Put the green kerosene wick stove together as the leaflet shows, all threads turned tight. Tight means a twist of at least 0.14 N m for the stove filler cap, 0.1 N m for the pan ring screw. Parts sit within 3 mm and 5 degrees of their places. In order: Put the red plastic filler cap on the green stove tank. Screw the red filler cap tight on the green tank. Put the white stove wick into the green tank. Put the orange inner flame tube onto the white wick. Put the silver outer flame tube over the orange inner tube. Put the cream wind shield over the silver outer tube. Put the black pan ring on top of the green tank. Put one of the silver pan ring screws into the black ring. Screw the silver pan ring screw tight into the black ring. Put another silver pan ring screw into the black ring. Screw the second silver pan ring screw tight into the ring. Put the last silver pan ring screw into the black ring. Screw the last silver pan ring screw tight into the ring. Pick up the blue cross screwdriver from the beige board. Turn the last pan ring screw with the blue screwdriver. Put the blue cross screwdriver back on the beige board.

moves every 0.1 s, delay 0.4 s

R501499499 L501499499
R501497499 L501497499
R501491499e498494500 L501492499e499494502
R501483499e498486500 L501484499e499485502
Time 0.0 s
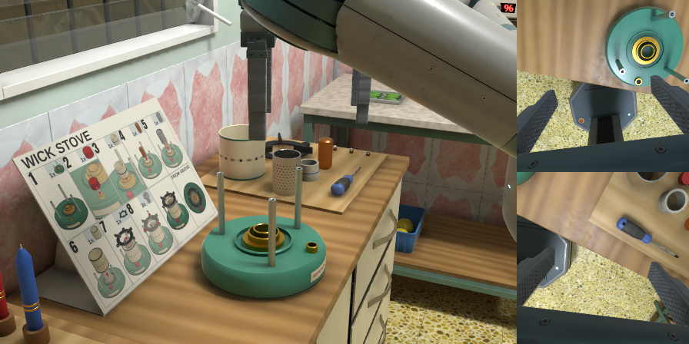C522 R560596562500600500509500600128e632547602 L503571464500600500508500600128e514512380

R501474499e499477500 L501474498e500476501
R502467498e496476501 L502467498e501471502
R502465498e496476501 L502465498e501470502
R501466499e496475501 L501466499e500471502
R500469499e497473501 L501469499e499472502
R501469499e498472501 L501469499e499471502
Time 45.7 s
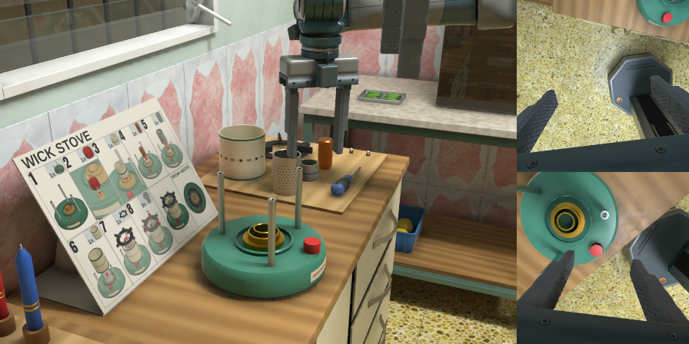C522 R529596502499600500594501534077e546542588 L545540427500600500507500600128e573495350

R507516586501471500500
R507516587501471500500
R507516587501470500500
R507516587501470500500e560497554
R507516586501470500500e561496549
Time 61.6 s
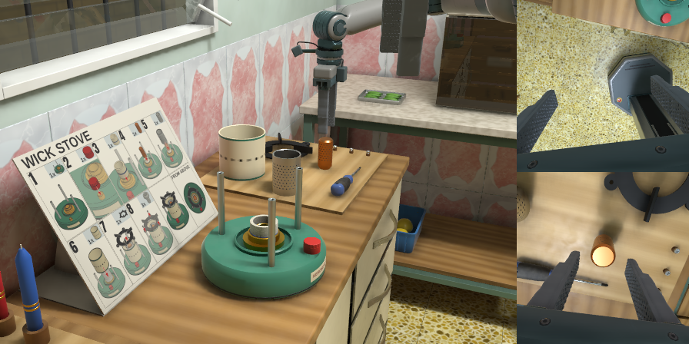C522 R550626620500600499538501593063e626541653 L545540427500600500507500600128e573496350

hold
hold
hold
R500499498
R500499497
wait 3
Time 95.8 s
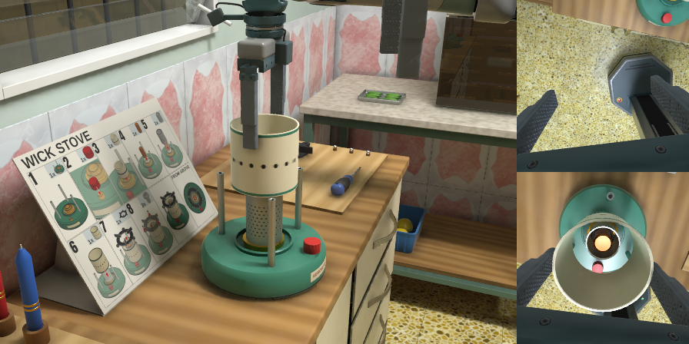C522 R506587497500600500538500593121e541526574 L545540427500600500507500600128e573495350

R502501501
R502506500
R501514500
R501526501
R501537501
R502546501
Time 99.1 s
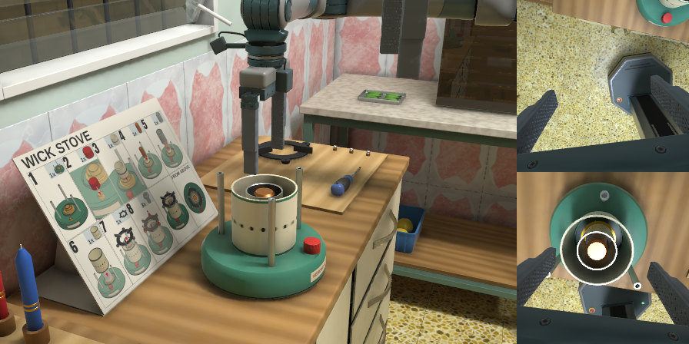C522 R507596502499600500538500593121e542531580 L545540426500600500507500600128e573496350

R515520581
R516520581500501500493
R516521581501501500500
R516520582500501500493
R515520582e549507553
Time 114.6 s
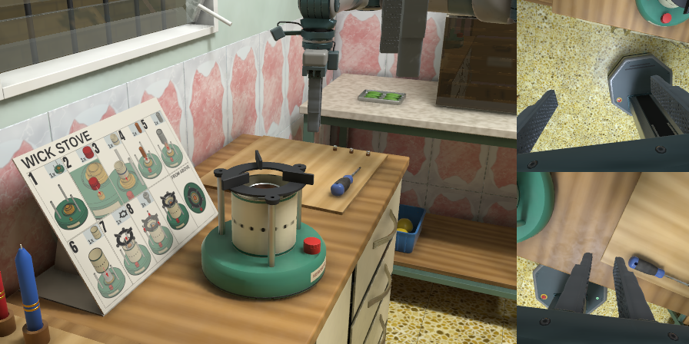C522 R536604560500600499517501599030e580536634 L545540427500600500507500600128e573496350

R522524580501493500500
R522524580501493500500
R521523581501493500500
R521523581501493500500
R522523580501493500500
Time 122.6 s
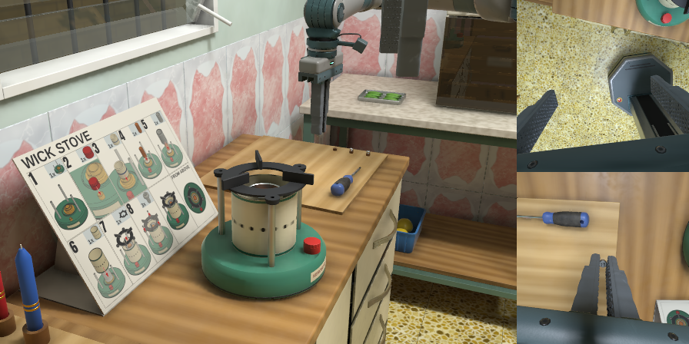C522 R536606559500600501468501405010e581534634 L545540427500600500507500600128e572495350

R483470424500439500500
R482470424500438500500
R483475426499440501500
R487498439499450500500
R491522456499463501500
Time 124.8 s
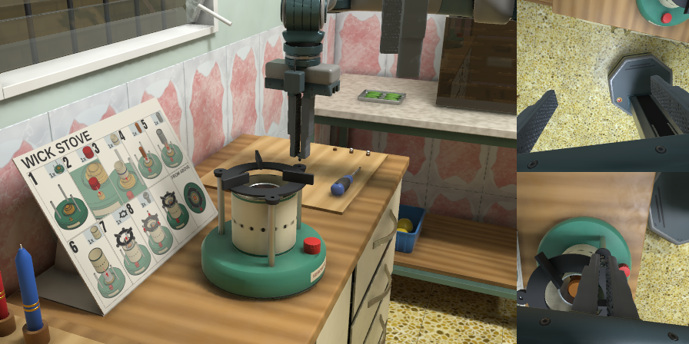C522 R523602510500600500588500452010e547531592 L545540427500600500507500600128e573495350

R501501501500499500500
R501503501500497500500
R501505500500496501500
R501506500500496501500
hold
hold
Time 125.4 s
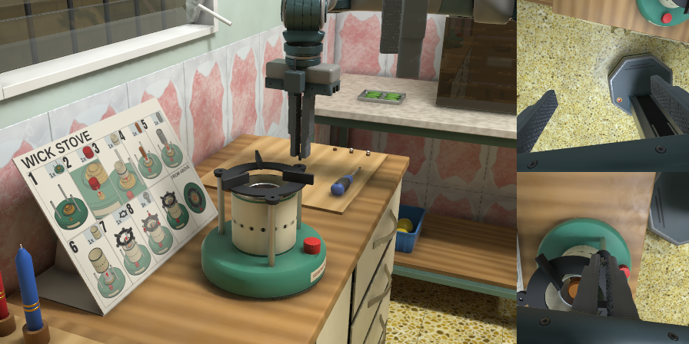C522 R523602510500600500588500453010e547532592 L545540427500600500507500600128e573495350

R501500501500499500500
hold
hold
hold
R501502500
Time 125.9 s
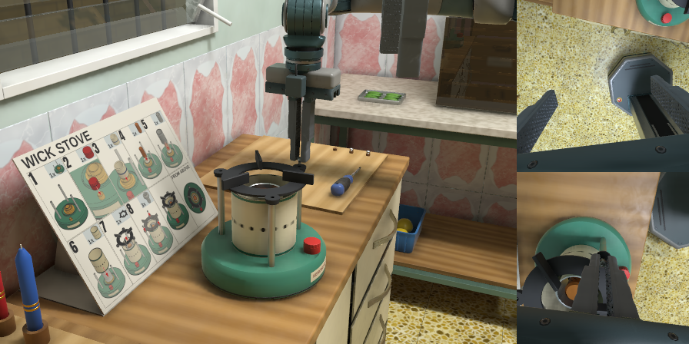C522 R523604510499600500590501457010e547533592 L545540427500600500507500600128e573495350

R501504500
R501506500
R501506501
R501505501
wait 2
R501500501500510500500
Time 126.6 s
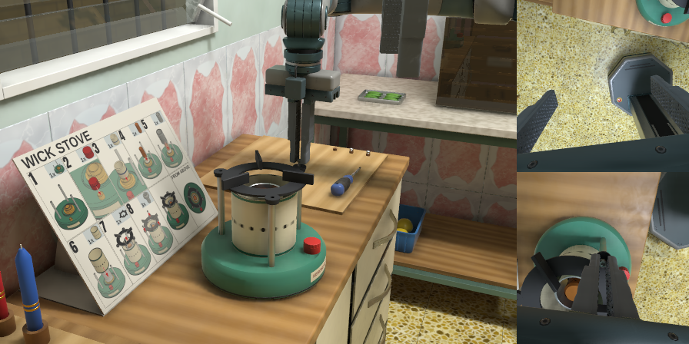C522 R523605510500600500590501457010e547534591 L545540427500600500507500600128e573495350

R501500501499522500500
R501500501499542500500
R501500501499559500500
R501500501500572500500e500504500
R501500501500578500500
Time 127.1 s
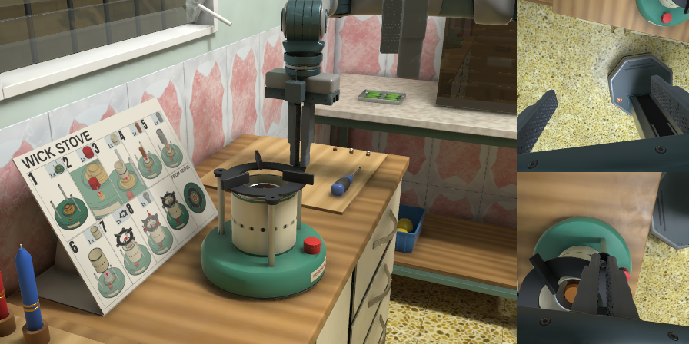C522 R523606510500600500587500450010e547534591 L545540427500600500507500600128e573495350

R501500501500581500500
R501500501500581500500e500502500
R501500501500581500500
R501500501500581500500
R501501501500582500500
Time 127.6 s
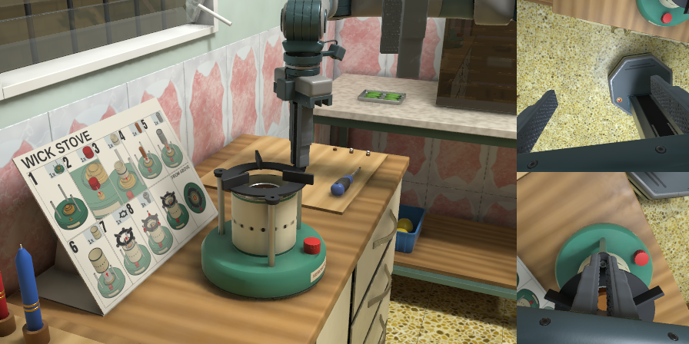C522 R523606510500600500527500404010e547536592 L545540427500600500507500600128e573495350

R501501501500582500500
R501501501500582500500e500503500
R501501501500581500500
R501501501500581500500
R501501501500582500500
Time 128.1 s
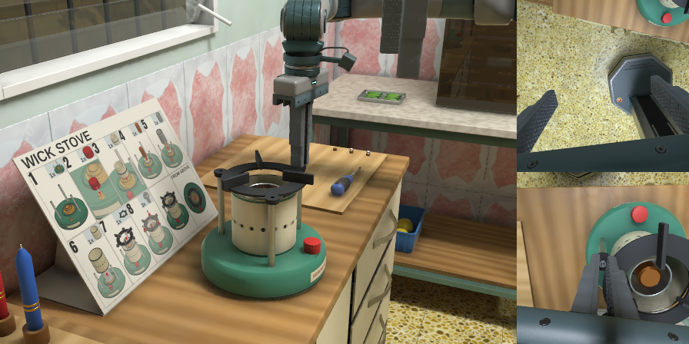C522 R523606510500600500428500431010e547537592 L545540427500600500507500600128e573495350

R501501501500582500500
R502501501500582500500e500505499
R502501501500581500500
R502501501500581500500
R502501501500581500500
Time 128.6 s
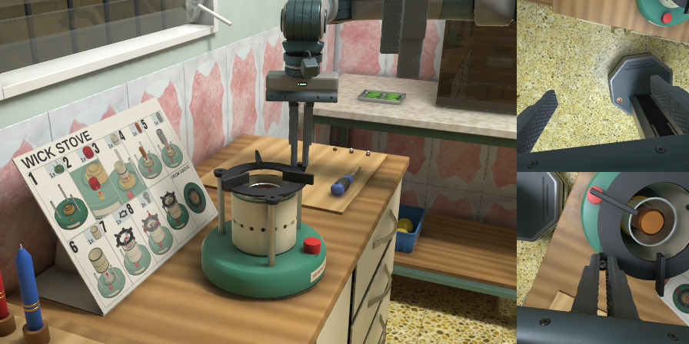C522 R523606510500600500405500531010e547538591 L545540427500600500507500600128e573495350

R502501501500582500500
R502501501499582500500e501506501
R502501501499582500500
R502501501499581500500
R502501501500581500500
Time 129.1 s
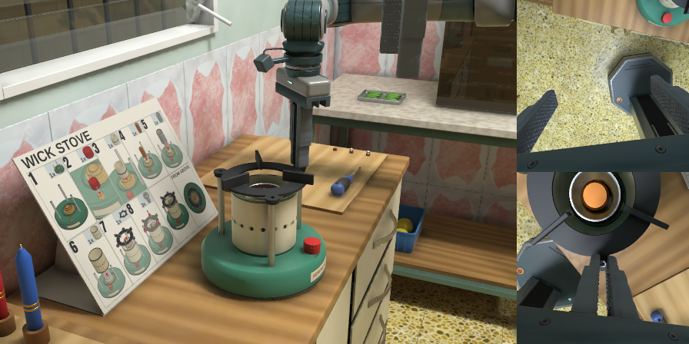C522 R523606510500600500492500600010e547540591 L545540427500600500507500600128e573495350

R502501501500581500500
R502501501500578500500e500508498
R502501501499558500500
hold
hold
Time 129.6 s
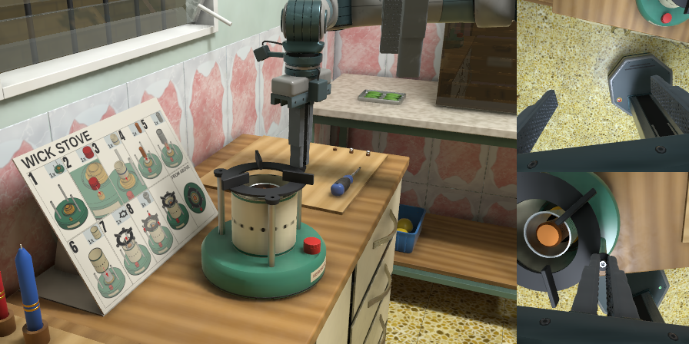C522 R523606510500600500578500563010e547543591 L545540427500600500507500600128e573495350

R501501501500505500500
hold
hold
hold
R501501501500499500510
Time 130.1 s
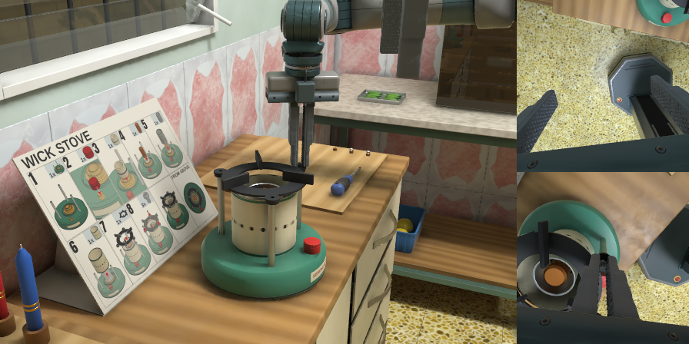C522 R523606510500600500600500506010e547544591 L545540427500600500507500600128e573495350

hold
hold
hold
R502498501500496500500
R502498501500477500500
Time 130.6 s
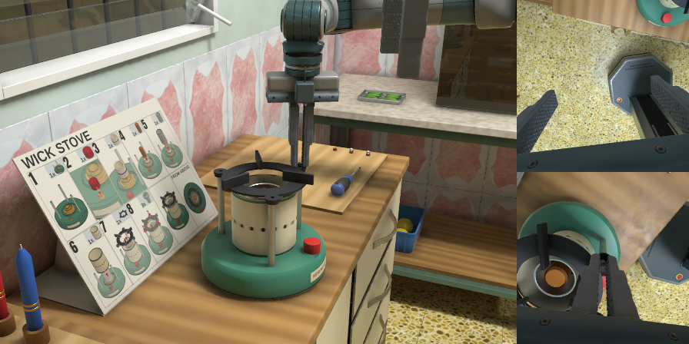C522 R523607510500600500600500506020e547544591 L545540427500600500507500600128e573495350

R502499501500454500500
R501499500500435500500e499493500
R501499500500425500500
R501499500500422500500
R502499501500420500500
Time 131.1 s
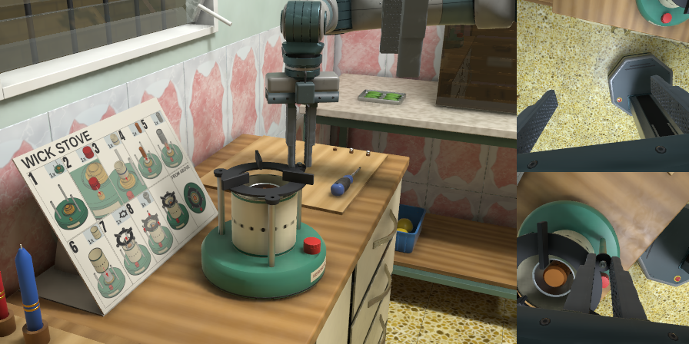C522 R523607510500600500599500516020e547544591 L545540427500600500507500600128e573495350

R502499501500420500500
R501499501500420500500e499493499
R501499501500420500500
R501499501500420500500
R501499501500420500500
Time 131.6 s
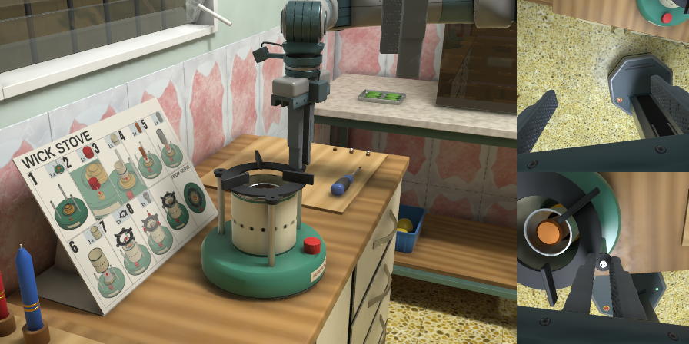C522 R523607510500600500542500591020e547541591 L545540427500600500507500600128e573495350

R501499501500420500500
R501499501500420500500e499496498
R501499501500420500500
R501499501500420500500
R501499501500420500500e500495501
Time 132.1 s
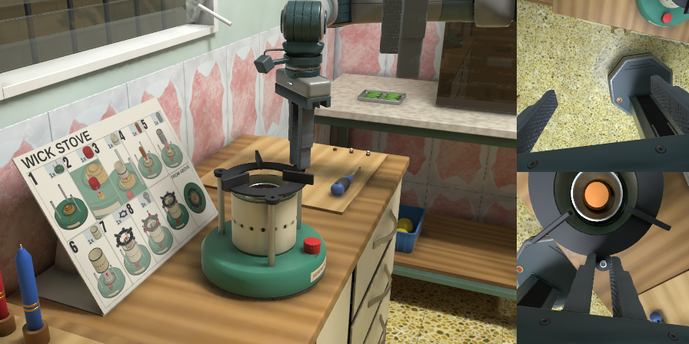C522 R523607510500600500441500581020e547539591 L545540427500600500507500600128e573495350

R501499501500420500500
R501499501500420501500
R502499501500420500500
R502499501500420500500
R502499501500420500500e500496501
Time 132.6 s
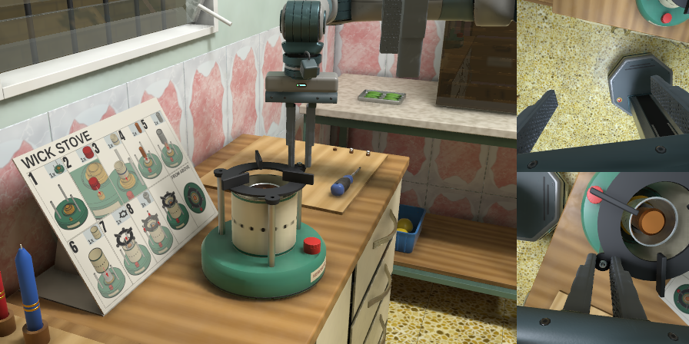C522 R523607510500600500401500488020e547537591 L545540427500600500507500600128e573495350

R501499501500420500500
R501499501500420500500
R501498501500424500500
R501498500499443500500
R501499501499466500493
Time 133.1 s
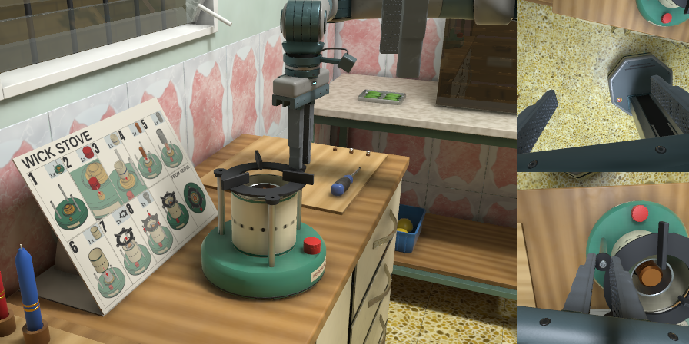C522 R523606510500600500461500408020e547536591 L545540427500600500507500600128e573495350

R501499501
R501499501500495500494
hold
R501499501500500500496
hold
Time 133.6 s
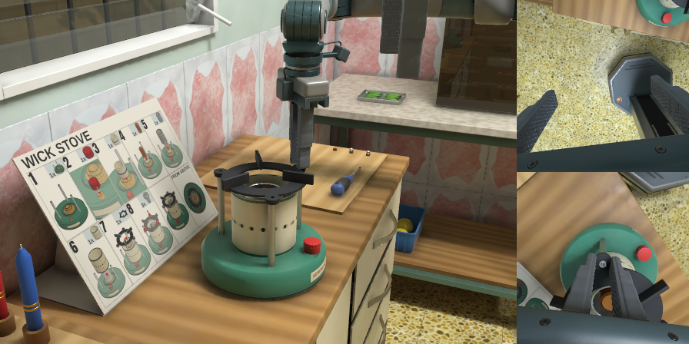C522 R523606510500600500539500408013e547536592 L545540427500600500507500600128e573495350

R501499501500504500500
R501499501500524501500e499497498
R501499501500547501500
R501499501500566501500
R501499501500575500500
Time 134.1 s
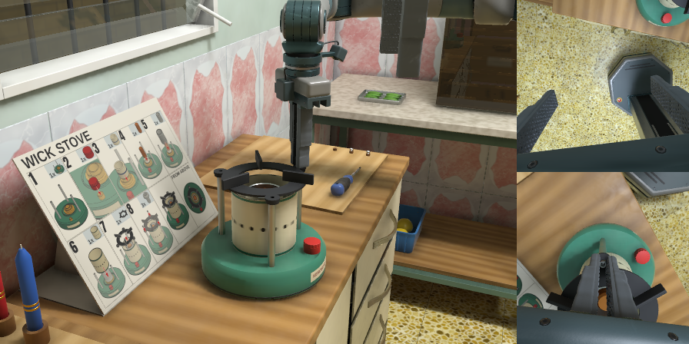C522 R523606510500600500540500408010e547536592 L545540427500600500507500600128e573495350

R501499501500578500500
R501499501500579500500
R501499501500580500500e500503499
R501499501500580500500
R501499501500580500500
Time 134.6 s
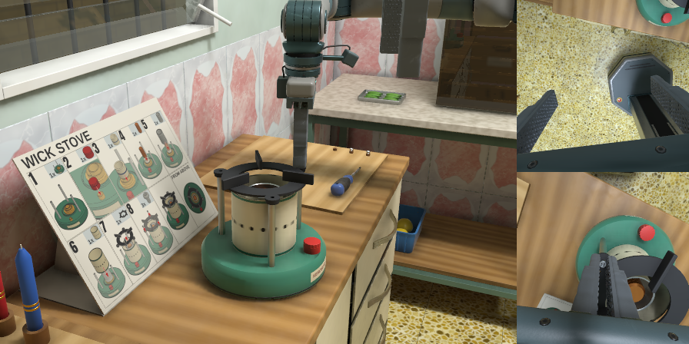C522 R523606510500600500456500410010e547536592 L545540427500600500507500600128e573496350

R501499501500580500500
R501499501500580500500
R501499501500580500500e500502500
R502499501500580500500
R502499501500580500500
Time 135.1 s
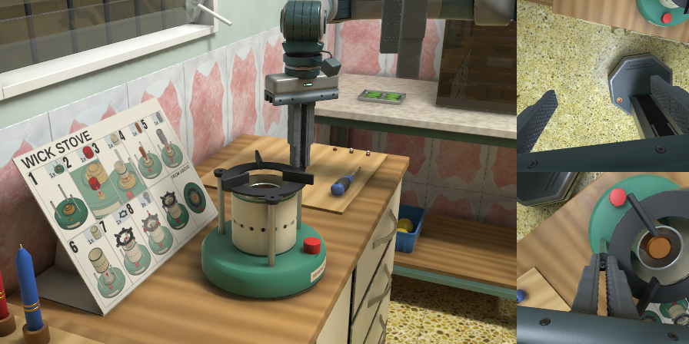C522 R523606510500600500401500483010e547538591 L545540427500600500507500600128e573495350

R502499501500580500500
R502499501500580500500
R502499501500580500500
R502499501500580500500e500505499
R502499501500580500500
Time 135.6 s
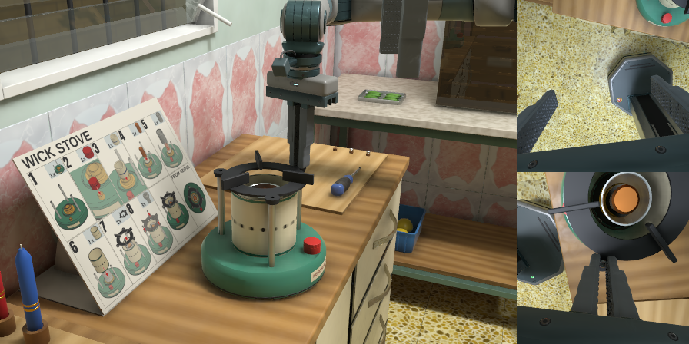C522 R523606510500600500446500584010e547539592 L544540427500600500507500600128e573495350

R502500501500580500500
R502500501500580500500
R502500501500580500500e500505499
R502500501500580500500
R502500501500576500500
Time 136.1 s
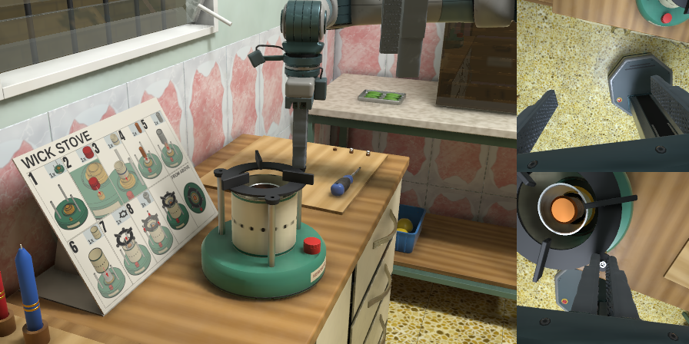C522 R523606510500600500537500593010e547541591 L545540427500600500507500600128e573495350

R502500501500557500500
hold
hold
R502499500499505500500
hold
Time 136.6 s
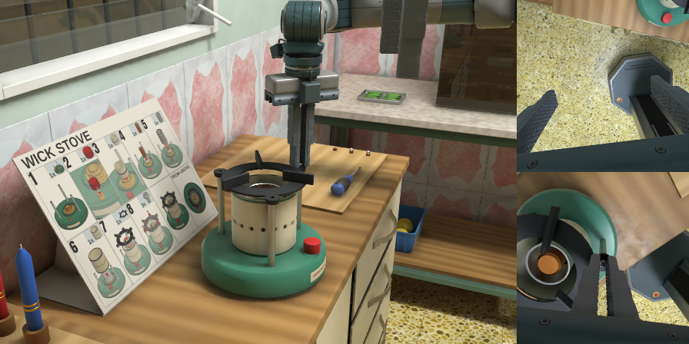C522 R523607510500600501599500513010e547543591 L545540427500600500507500600128e573495350

hold
hold
R502499500500500500510
hold
R501499501500496500500
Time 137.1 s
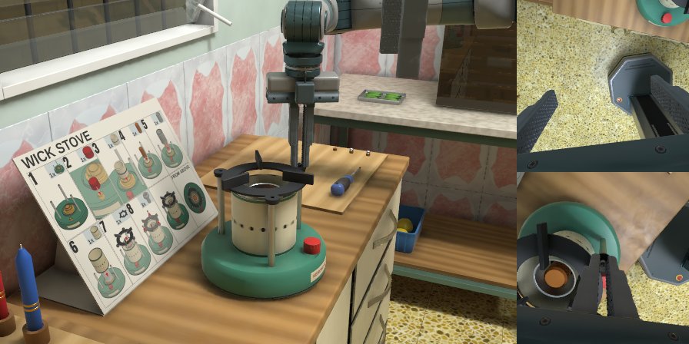C522 R523607510500600500600500505010e547544591 L545540427500600500507500600128e573495350

R500499501500476500500
R500500502500453500500
R501500501500434500500e499494499
R501499501500425500500
R502499501500422500500
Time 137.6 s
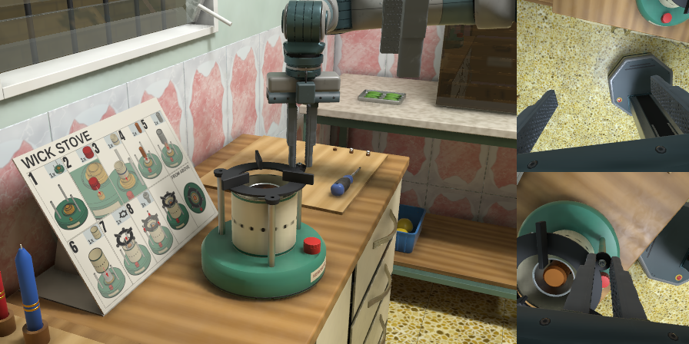C522 R523607510500600500599500516020e547544591 L545540427500600500507500600128e573495350

R501498501500421500500
R501499501500420500500
R501499501500420500500e499493499
R501499501500420500500
R501499501500420500500
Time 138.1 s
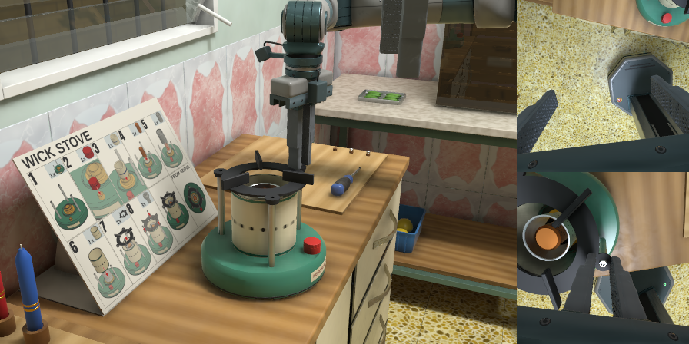C522 R523607510500600500541500591020e547542591 L545540427500600500507500600128e573495350

R501499501500420500500
R501499501500420500500
R501499501500420500500e499496498
R501499501500420500500
R501499501500420501500
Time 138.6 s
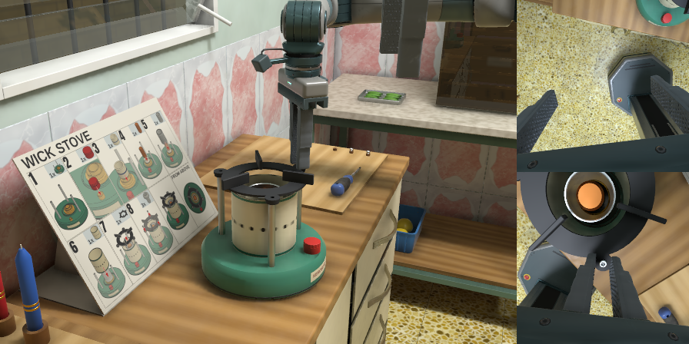C522 R523607510500600500450500587020e547540592 L545540427500600500507500600128e573495350

R502499501500420501500e499494498
R502499501500420501500
R502499501500420500500
R501500501500420500500
R501500501500420500500
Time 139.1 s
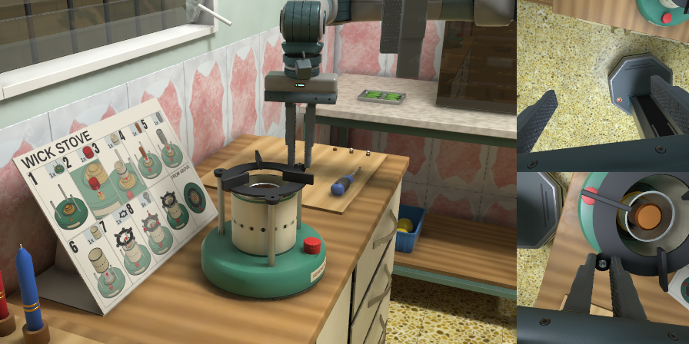C522 R523607510500600500400500499020e547538592 L545540427500600500507500600128e573495350

R501499501500420500500e499495498
R501499501500420500500
R501499501500420500500
R501499500500424500500
R501499500500443500500
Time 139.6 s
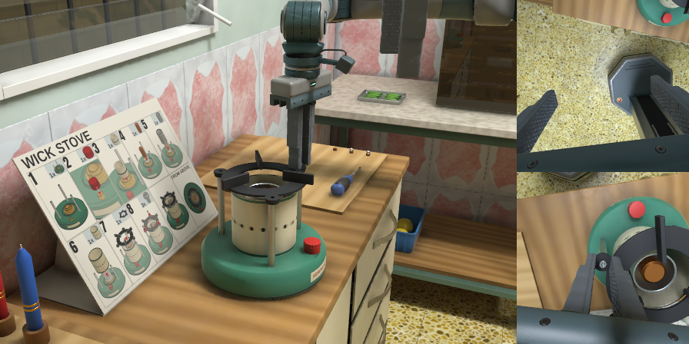C522 R523607510500600500452500412020e547537592 L545540427500600500507500600128e573495350

R501499501500466500493
R501499501
hold
R501499501499499500495
hold
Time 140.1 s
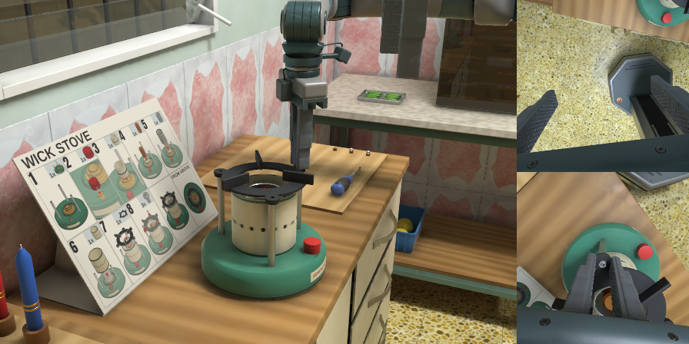C522 R523607510500600501537500407017e547536591 L545540427500600500507500600128e573495350

hold
R501499501500504501497
R501499501500524500497
R501499501500547500497e500501500
R501499501500566500497
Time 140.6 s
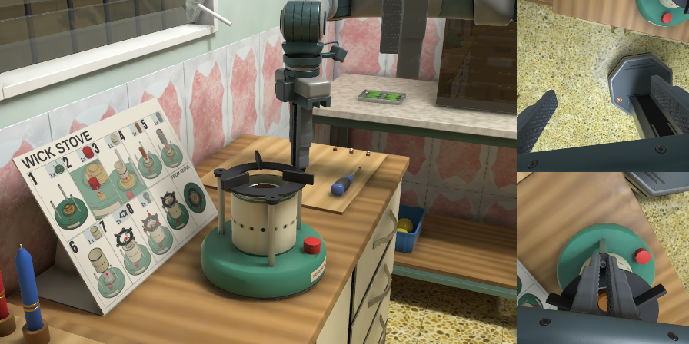C522 R523607510500600500541500409010e547536591 L545540427500600500507500600128e573495350

R501499501500575500497
R501499501500578500497
R501499501500579500497e500501500
R501499501500580500497
R501499501500580500497
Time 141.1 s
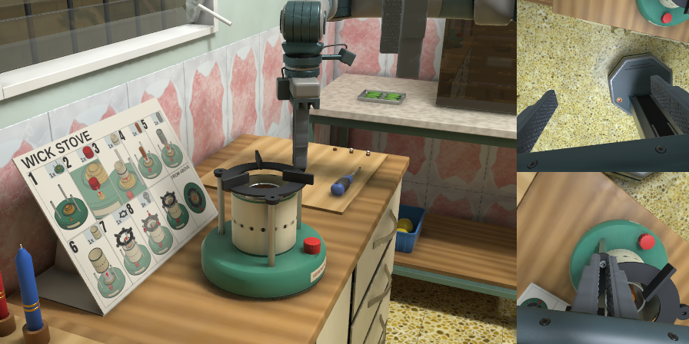C522 R523607510500600500486500401010e547536592 L545540427500600500507500600128e573495350

R501499501500580500497
R501499501500580500497
R502499501500580500500
R502499501500580500497e499502497
R502499501500580500497
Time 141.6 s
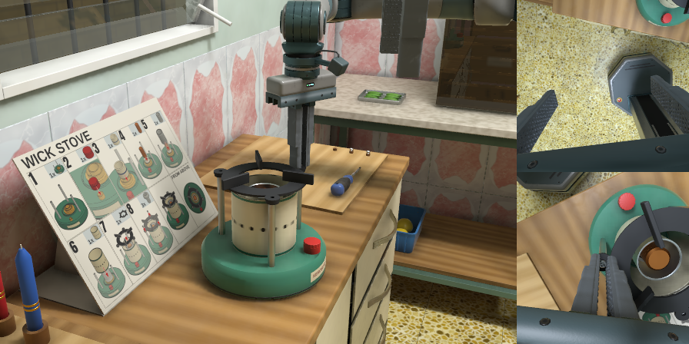C522 R523607510500600500407500463010e547537592 L545540427500600500507500600128e573495350

R502499501500580500500
R502499501500580500500
R502499501500580500500
R502499501500580500500
R502499501500580500500e500505499
